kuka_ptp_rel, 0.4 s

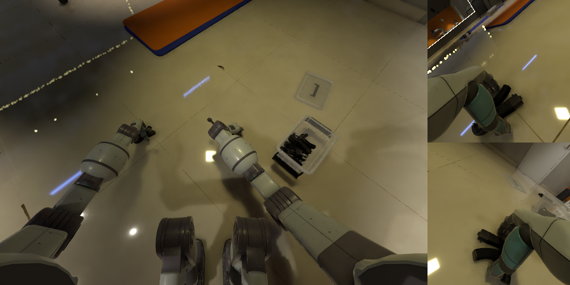R joints 59 8 -38 76 -24 -85 100, 726 -113 27, 1 0 -100, 49 -87 1, 90, tips 21 2 153, 30 113 155, 6 113 155. L joints 51 36 -21 76 7 -43 52, 741 473 27, -1 0 -100, -90 -44 1, 91, tips 22 -2 153, 29 -113 155, 6 -113 155. Torso joints 17. Base. Head 0 69. Camera 322 0 918, 36 0 -93, 0 -100 0

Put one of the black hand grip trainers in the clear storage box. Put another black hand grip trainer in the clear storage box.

R: GRIP(84.0)
R: SET_thumb({thumb_x 0.0, thumb_y 3.7, thumb_z 0.0})
R: SET_index({index_x 0.0, index_y -5.2, index_z 0.0})
R: SET_middle({middle_x 0.0, middle_y -5.2, middle_z 0.0})
L: PTP_REL {A1 0.11, A2 -0.04, A3 -0.03, A4 -0.24, A5 0.05, A6 0.13, A7 -0.08}
L: GRIP(83.5)
L: SET_thumb({thumb_x -0.1, thumb_y -5.1, thumb_z 0.0})
L: SET_index({index_x 0.0, index_y 5.0, index_z 0.0})
L: SET_middle({middle_x 0.0, middle_y 5.2, middle_z -0.1})
